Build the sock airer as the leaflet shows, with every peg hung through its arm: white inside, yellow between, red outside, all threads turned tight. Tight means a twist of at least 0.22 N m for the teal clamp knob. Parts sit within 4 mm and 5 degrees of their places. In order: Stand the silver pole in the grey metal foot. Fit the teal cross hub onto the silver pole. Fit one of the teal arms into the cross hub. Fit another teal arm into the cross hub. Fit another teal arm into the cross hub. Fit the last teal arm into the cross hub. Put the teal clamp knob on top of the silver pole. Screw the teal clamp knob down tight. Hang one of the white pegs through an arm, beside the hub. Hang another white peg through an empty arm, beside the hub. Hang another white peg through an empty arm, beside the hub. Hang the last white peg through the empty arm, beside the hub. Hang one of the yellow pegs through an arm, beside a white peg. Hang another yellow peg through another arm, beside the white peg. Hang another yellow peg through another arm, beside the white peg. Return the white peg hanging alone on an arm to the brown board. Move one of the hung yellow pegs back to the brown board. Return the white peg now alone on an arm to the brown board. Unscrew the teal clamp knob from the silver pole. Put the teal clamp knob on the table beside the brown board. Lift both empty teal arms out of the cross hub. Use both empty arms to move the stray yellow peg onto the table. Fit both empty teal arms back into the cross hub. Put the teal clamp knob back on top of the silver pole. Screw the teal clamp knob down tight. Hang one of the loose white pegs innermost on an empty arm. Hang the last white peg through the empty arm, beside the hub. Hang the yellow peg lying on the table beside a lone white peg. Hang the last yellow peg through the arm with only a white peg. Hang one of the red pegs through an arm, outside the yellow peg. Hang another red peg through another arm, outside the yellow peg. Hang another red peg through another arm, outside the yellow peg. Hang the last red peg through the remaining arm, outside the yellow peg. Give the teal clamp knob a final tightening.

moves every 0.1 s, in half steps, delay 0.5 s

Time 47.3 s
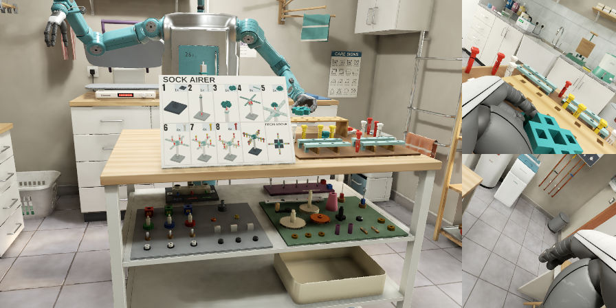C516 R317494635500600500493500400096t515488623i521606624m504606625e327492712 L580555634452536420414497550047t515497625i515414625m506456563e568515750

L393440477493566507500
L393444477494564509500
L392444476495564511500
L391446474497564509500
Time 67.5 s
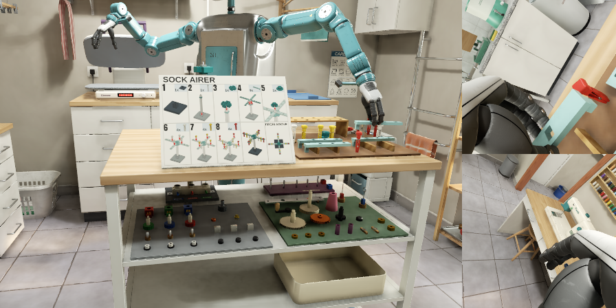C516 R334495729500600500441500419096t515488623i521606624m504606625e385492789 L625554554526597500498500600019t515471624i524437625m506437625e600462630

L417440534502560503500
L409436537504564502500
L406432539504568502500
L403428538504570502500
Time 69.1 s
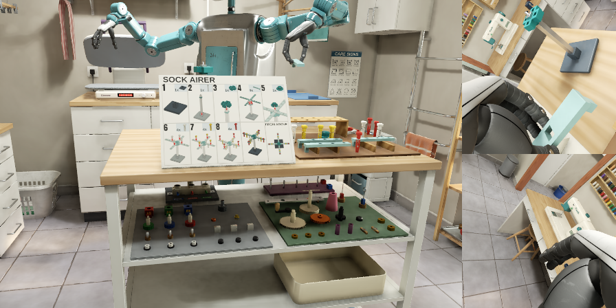C516 R335494729500600500441500419096t515488623i521606624m504606625e385492789 L556504584503598481600495492019t515471624i524437625m506437625e613457651

L378488519498528504500e401548424
L378492519496526505500e396532435
L378492519498526504500e393522444
L381492520498524504500
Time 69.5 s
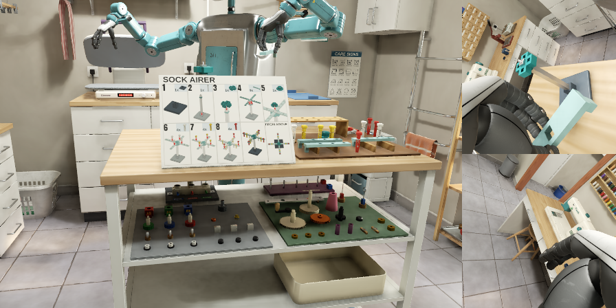C516 R335494729500600500441500419096t515488623i521606624m504606625e385492789 L532496590497598480591495458019t515471624i524437625m506437625e604469634

L380492518498524504500
L380492518496526505500
L381494520496526505500
L381496520498526504500
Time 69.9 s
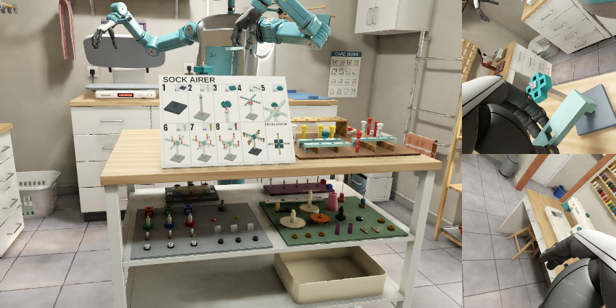C516 R335494729500600500441500419096t515488623i521606624m504606625e385492789 L507493594490598480580496440019t515471624i524437625m506437625e583480617

L388506520498524504500
L402522522499522506500
L425536521501518504500
L449542517502512503500
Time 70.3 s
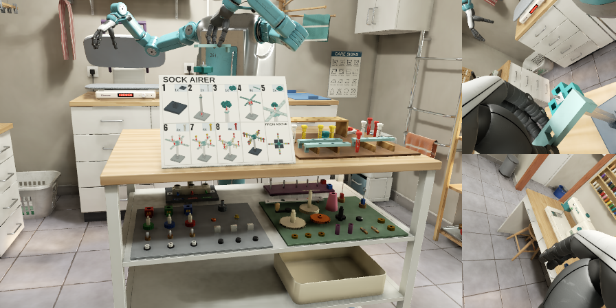C516 R335494729500600500441500419096t515488623i521606624m504606625e385492789 L481491598485597481568496427019t515471624i524437625m506437625e559482609

L468540514502508503500
L483532511
L492518506500502500500
L497508502500502500500
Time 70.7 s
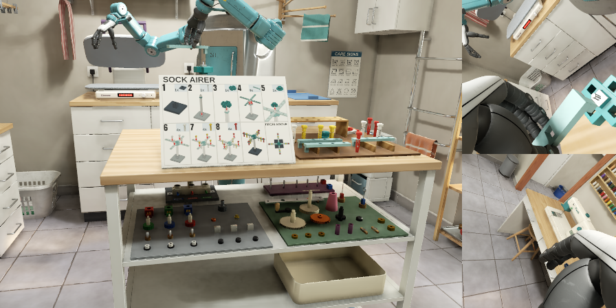C516 R334494729500600500441500419096t515488623i521606624m504606625e385492789 L458494602479596484554497416019t515471624i524437625m506437625e537482608

Lt500485496
hold
hold
L503508501500498500500
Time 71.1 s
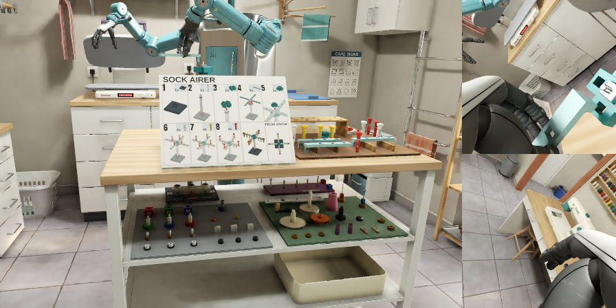C516 R335494729500600500441500419096t515488623i521606624m504606625e385492789 L452502605477596486550499413019t515471624i524437625m506437625e531486610

L506518501498496501500e518506498
L504520499
L503516501500498500500
L500512500
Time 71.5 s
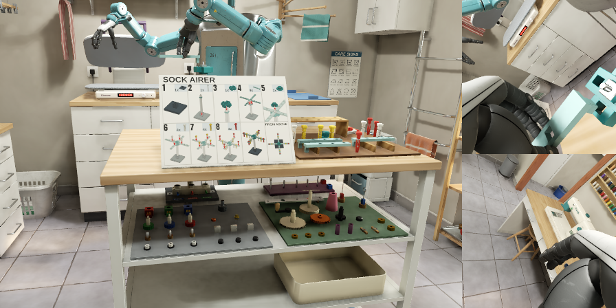C516 R335494729500600500441500419096t515488623i521606624m504606625e385492789 L452502605477596486549499413019t514471624i524437625m506437625e531486610

L500510500
hold
hold
Lt502484495m500507497
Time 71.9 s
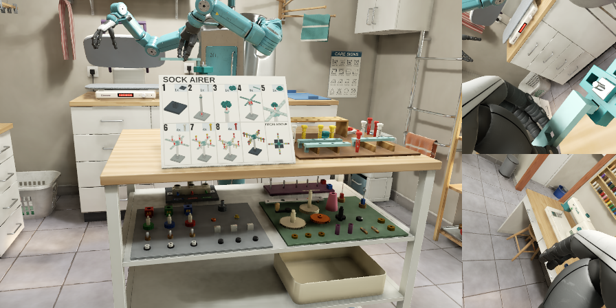C516 R335494729500600500441500419096t515488623i521606624m504606625e385492789 L453505605477596485551499414019t514471624i524437625m506437625e533487610

hold
hold
L500492500
L500486500
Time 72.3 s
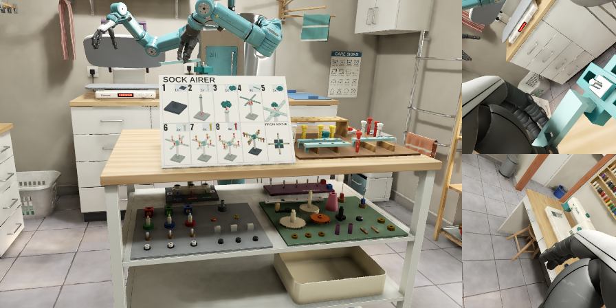C516 R335494729500600500441500419096t515488623i521606624m504606625e385492789 L453507605477596485551499414019t514471624i524437625m506437625e533488610

L500488500
hold
hold
hold
L497502499501498502500
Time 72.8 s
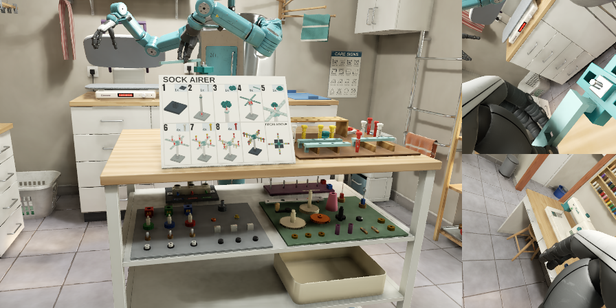C516 R335494729500600500441500419096t515488623i521606624m504606625e385492789 L453507605477596485551499414019t514471624i524437625m506436625e533488610

L497504499501494504500t503484495
L500506500
L501508502
L500508500
L500508500
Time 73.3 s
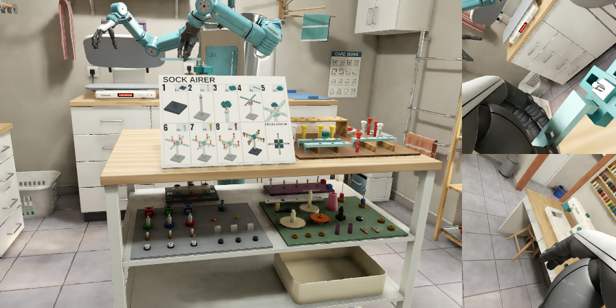C516 R335494729500600500441500419096t515488623i521606624m504606625e385492789 L453505605477596485551499414019t514471624i524437625m506436625e533487610

hold
hold
hold
L500510500
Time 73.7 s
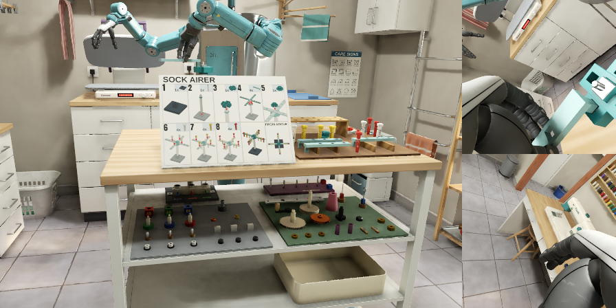C516 R335494729500600500441500419096t515488623i521606624m504606625e385492789 L452506605476596485553500415019t515471624i524437625m506436625e534489610

L500518500
L500518500
L500512500
L500508500
hold
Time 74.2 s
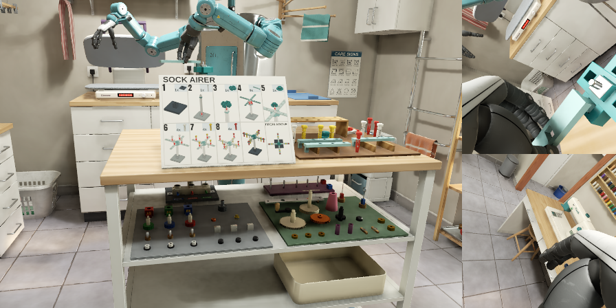C516 R335494729500600500441500419096t515488623i521606624m504606625e385492789 L452507605476596485553500415019t515471624i524437625m506437625e535489610

hold
hold
Lt501492498i499504499m500504499
Lt501500500i500501500m500501500
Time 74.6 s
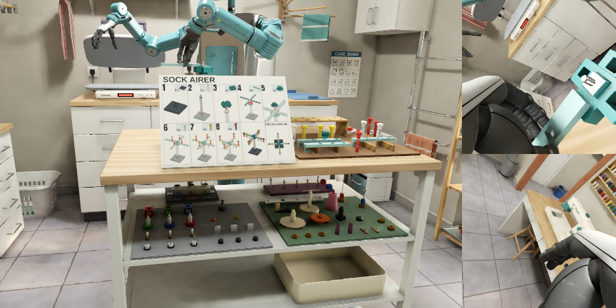C516 R335494729500600500441500419096t515488623i521606624m504606625e385492789 L452510605476596485553500415019t515471624i524437625m506437625e535491610

Lt500501500i500499500m500499500
Lt500501500i500498500m500498500
Lt500501500i500497500m500497500
Lt500502500i500497500m500497500
Lt500504500i500496500m500496500
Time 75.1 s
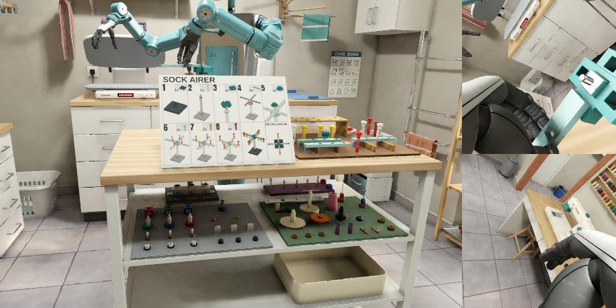C516 R335494729500600500441500419096t515488623i521606624m504606625e385492789 L452511605476596485553500415020t515471624i524437625m507436625e535491610

hold
Li500497500
Lm500499500
hold
hold
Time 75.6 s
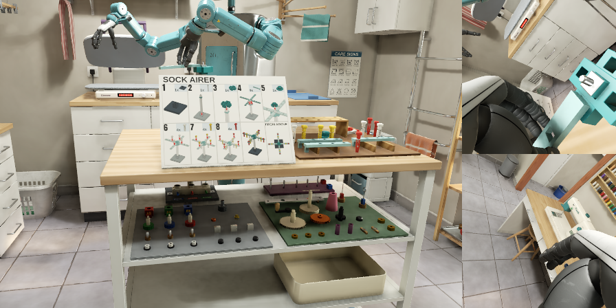C516 R335494729500600500441500419096t515488623i521606624m504606625e385492789 L452511605476596485553500415025t515473624i524434625m507433625e535491610

L500484500
L504464502500498500500
L517442508500494500500
L537430512502488499500
L567430513503476498500
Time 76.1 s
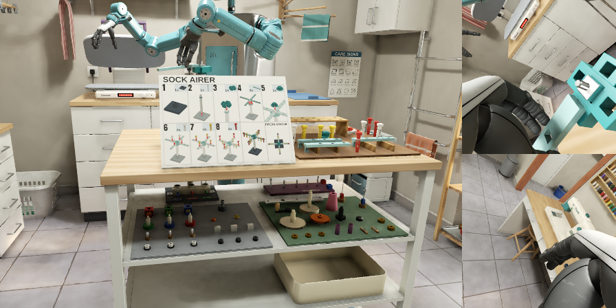C516 R335494729500600500441500419096t515488623i521606624m504606625e385492789 L452511605476596485553500415032t515477624i524430625m507430626e535491610

L594440511503466498500
L612458505503458498500
L618472493505452497500e625482510
L619486480507448496500
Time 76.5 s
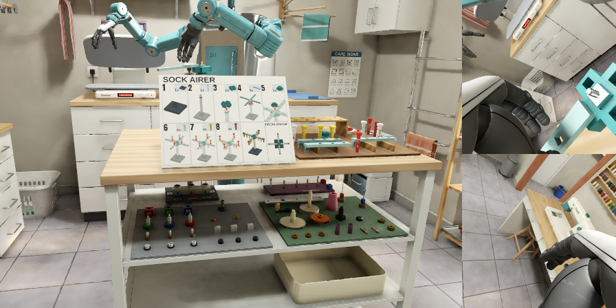C516 R334494729500600500441500419096t515488623i521606624m504606625e385492789 L454504606476596484555500416032t515477624i524430625m507430626e536488610

L618498471507446496500
L616508465507446496500
L614512462505446497500
L615514459506446498500
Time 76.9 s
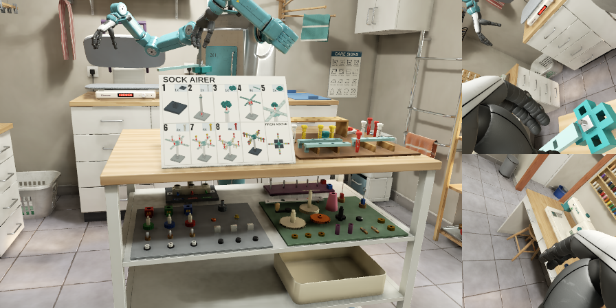C516 R335494729500600500441500419096t515488623i521606624m504606625e385492789 L472492608481596481572500431032t515477624i524430625m507430626e553485609

L614518458506446498500
L611524454506444498500
L608530452506442498500
L603540448506440501500
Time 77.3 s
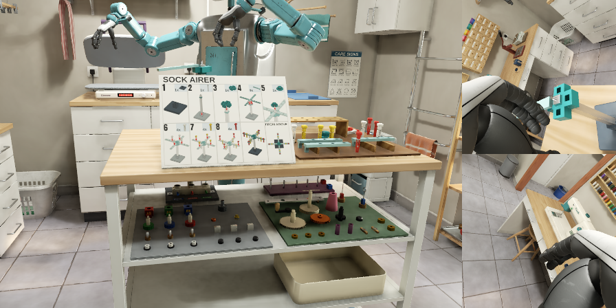C516 R335494729500600500441500419096t515488623i521606624m504606625e385492789 L497491602491597479593501464032t515477624i524430625m507430626e580481616

L595550444506440501500e533450564
L588562441506440501500
L580572437504440502500
L571582438504442502500
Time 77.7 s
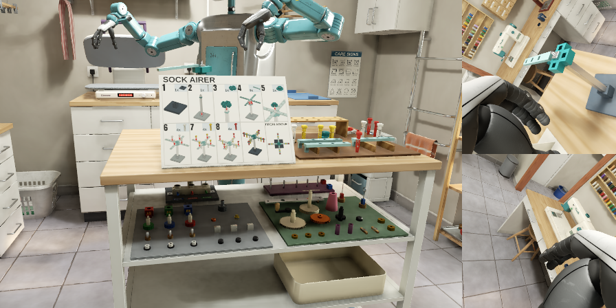C516 R335494729500600500441500419096t515488623i521606624m504606625e385492789 L521495593500598482600500504032t515477624i524430625m507430626e604469634

L561588437504442502500
L556592436503442505500
L556592436503444505500
L556592436502444503500
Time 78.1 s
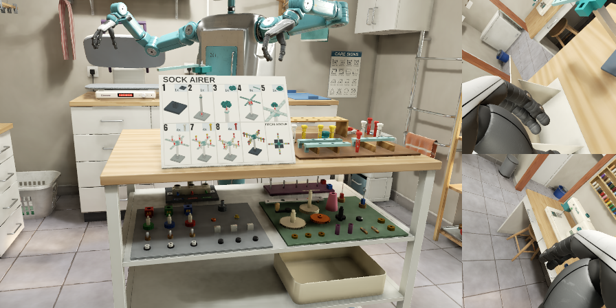C516 R335494729500600500441500419096t515488623i521606624m504606625e385492789 L542505582506599488589500546032t515477624i524430625m507430626e611458648

L553594436501444504500
L553594436501444504500
L554592437501444504500
L550586442499448503500
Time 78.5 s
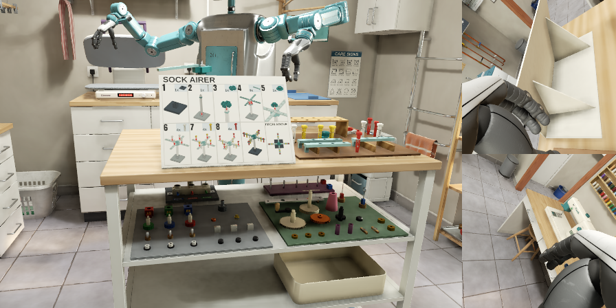C516 R335494729500600500441500419096t515488623i521606624m504606625e385492789 L556523569507600495562500579032t515477624i524430625m507430626e610458646

L543576449499454503500
L534564458498462504500
L525552466498468501500
L518536476498478501500
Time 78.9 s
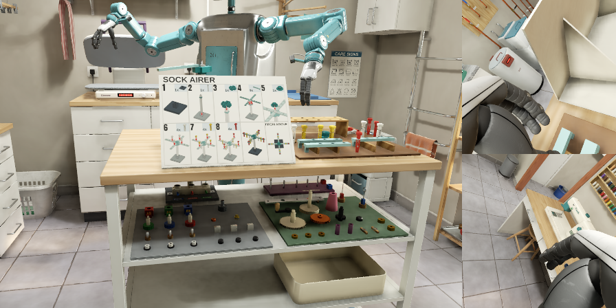C516 R335494729500600500441500419096t515488623i521606624m504606625e385492789 L568542556504600499526500597032t515477624i524430625m507430626e607467638

L509522484498486501500
L503512493
hold
L500500500
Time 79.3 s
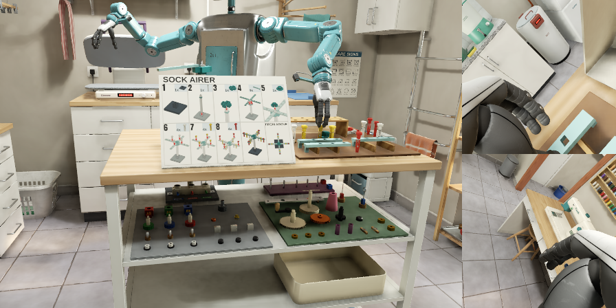C516 R335494729500600500441500419096t515488623i521606624m504606625e385492789 L577558546501600501493500600032t515477624i524430625m507430626e601479631

hold
hold
L499514498
L499530498
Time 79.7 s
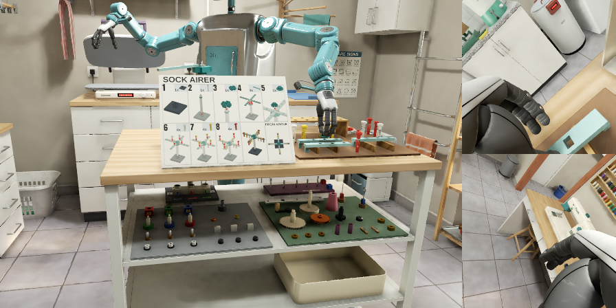C516 R335494729500600500441500419096t515488623i521606624m504606625e385492789 L580563542500600500481500598032t515477624i524430625m507430626e598484629

L500542500
L502542499
L500534500
L500522500
L500512500
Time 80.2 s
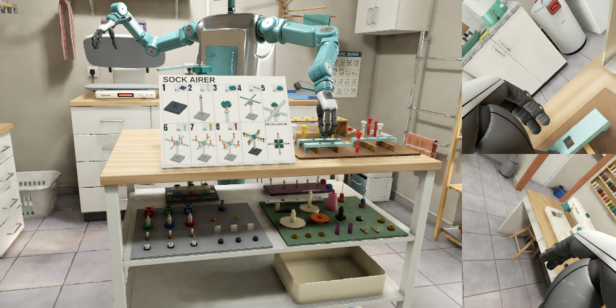C516 R335494729500600500441500419096t515488623i521606624m504606625e385492789 L580564542500600500481500598032t515477624i524430625m507430626e598485629

hold
hold
Lt500497500i500503500m500503500
Lt500495500i500505500m500506500
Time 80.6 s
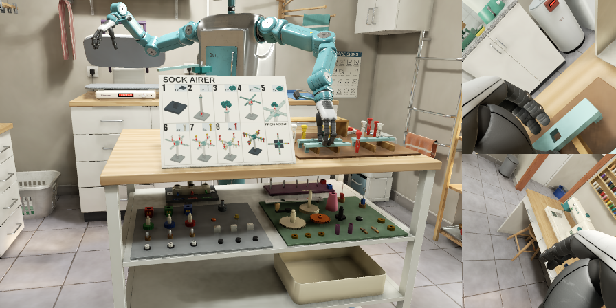C516 R335494729500600500441500419096t515488623i521606624m504606625e385492789 L580572542500600500481500598032t515477624i524430625m507430626e595490628

Lt500495500
Lt500495500i500505500m500506500
Lt500496500i500505500m500506500
Lt500501500i500505500m500501499
Lt500497499i500501500m500502499
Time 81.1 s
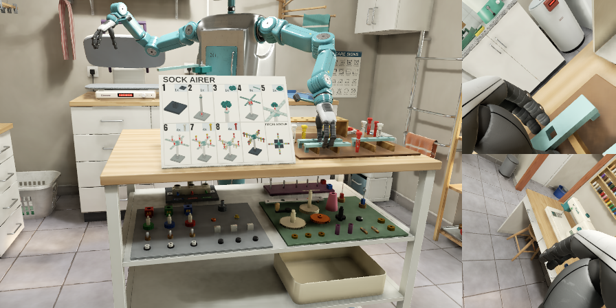C516 R335494729500600500441500419096t515488623i521606624m504606625e385492789 L580574542500600500481500598031t515476624i524430625m507430626e594491627

Lt501490498i499502499m499504498
Lt501483495i499504498m499507497
Lt501483495i499507498m499508497
Lt501484495i499508498m500509497
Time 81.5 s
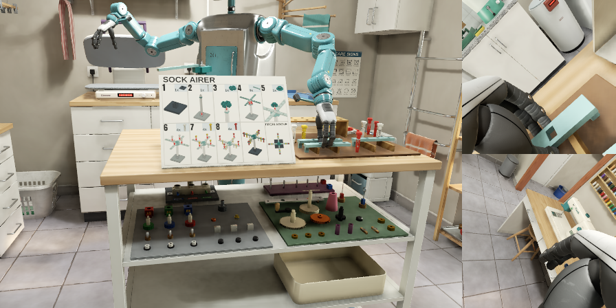C516 R335494729500600500441500419096t515488623i521606624m504606625e385492789 L580573542500600500481500598021t515472625i524436626m507436626e594491627

hold
hold
L500484500
L498462501
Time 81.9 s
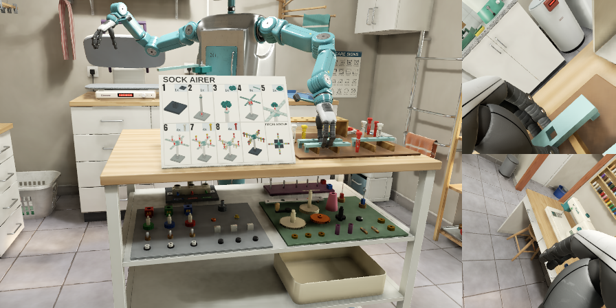C516 R335494729500600500441500419096t515488623i521606624m504606625e385492789 L580573542500600500481500598020t515471624i524436625m506437625e594491627

L491436508500506500500
L480420521500514500500
L463410539502526499500
L449408556503536501500
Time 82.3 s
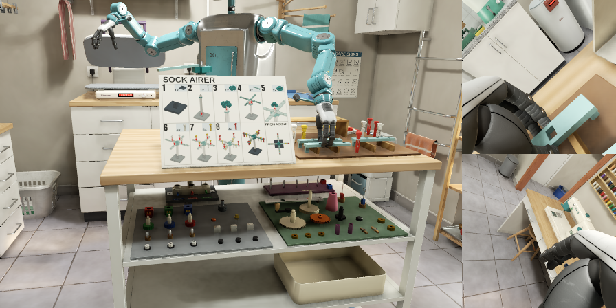C516 R335494729500600500441500419096t515488623i521606624m504606625e385492789 L580573542500600500481500598019t515471624i524437626m507437626e594491627

L440406564503540501500
L438408566501542502500
L437408564501542502500e523444538
L437408564503542501500e521454539
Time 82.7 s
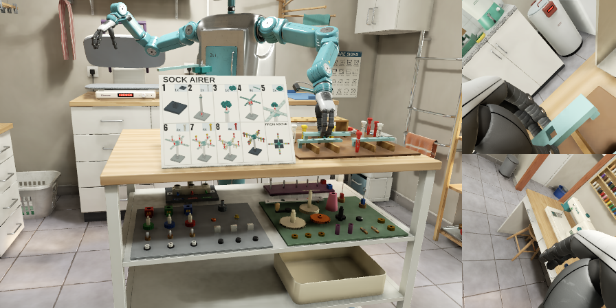C516 R335494729500600500441500419096t515488623i521606624m504606625e385492789 L578562544500600499486501599019t515471624i524437626m507437626e599483630

L437408564503542501500e516460535
L438406566502544499500e514466532
L436410567502544499500
L434408563501542502500
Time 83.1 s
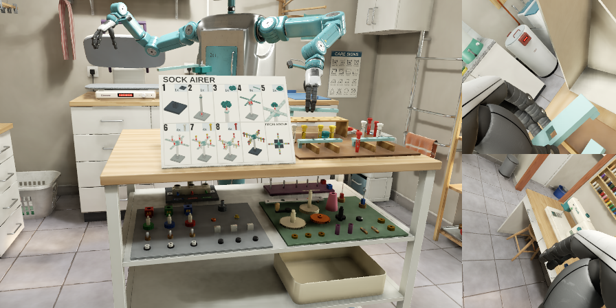C516 R335494729500600500441500419096t515488623i521606624m504606625e385492789 L567542556501600500513500599019t515471624i524437626m507437626e606467637

L429416562501542502500
L419422559503540501500
L405436556503538501500
L394450550502536499500
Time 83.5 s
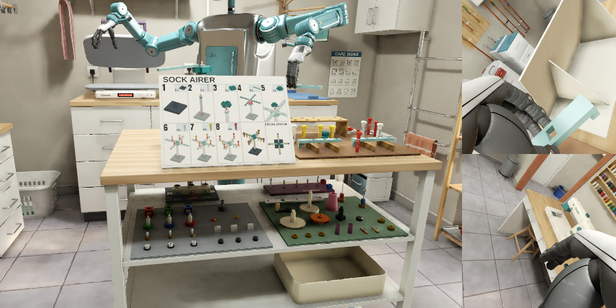C516 R335494729500600500441500419096t515488623i521606624m504606625e385492789 L554523570502600500542499591019t515471624i524437626m507437626e610458645

L385470541500530500500
L380486532501524502500
L375500526501520502500e384604399
L375508519500516500500e377576416
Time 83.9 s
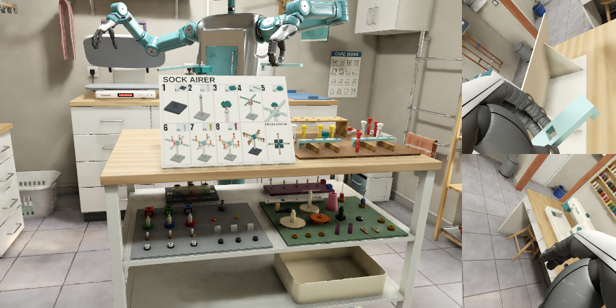C516 R335494729500600500441500419096t515488623i521606624m504606625e385492789 L539506583502600499567499574019t515471624i524437626m507437626e611457646

L383512516500512500500
L396514517500512500500
L415512513500510500500
L432510510498508501500
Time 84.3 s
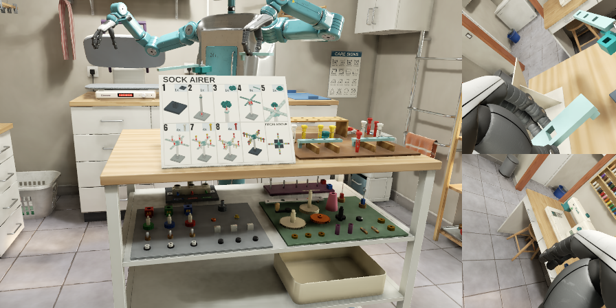C516 R335494729500600500441500419096t515488623i521606624m504606625e385492789 L516498592502600499582499558019t515471624i524437626m507437626e599475628

L454506507
L472504504500504500500
L487502502500502500500
hold
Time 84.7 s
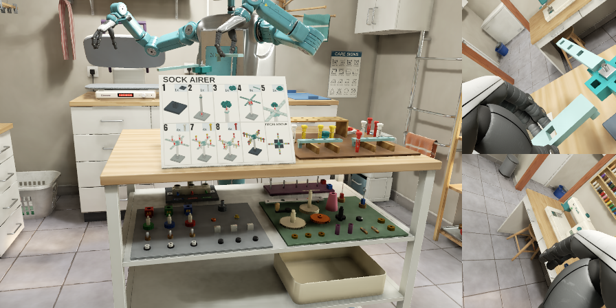C516 R335494729500600500441500419096t515488623i521606624m504606625e385492789 L492501595503600500587498549019t515471624i524437626m507437626e574487614

hold
hold
L497504495
L492508491
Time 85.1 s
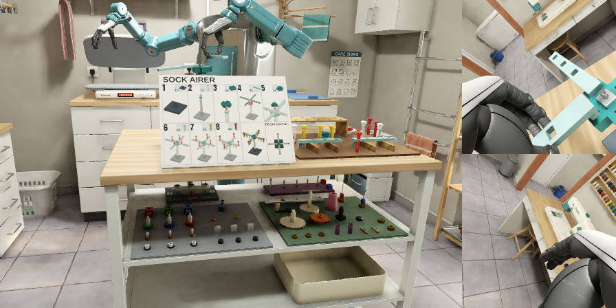C516 R335494729500600500441500419096t515488623i521606624m504606625e385492789 L481502597503600499589498546019t515471624i524437626m507437626e564490611

L493514493
L496516498
L500514500
L500510500500498500500
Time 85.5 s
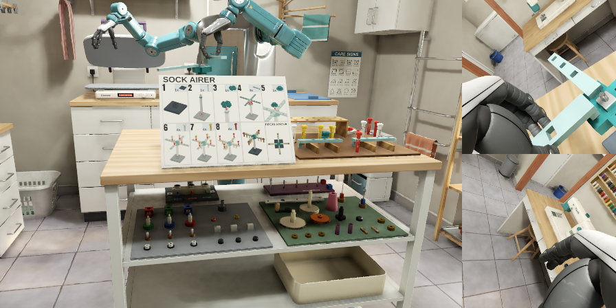C516 R335494729500600500441500419096t515488623i521606624m504606625e385492789 L480502597502600499589498545019t515471624i524437626m507437626e563490611

L500508500
L500508500
hold
hold
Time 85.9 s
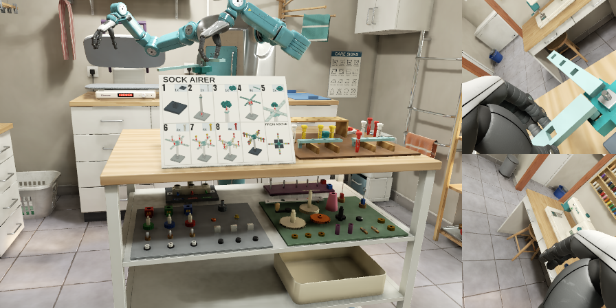C516 R335494729500600500441500419096t515488623i521606624m504606625e385492789 L479505596502600499589498545019t515471624i524437626m507437626e563491611

hold
L501508502
L503518501t500485496i499508497
L503520501
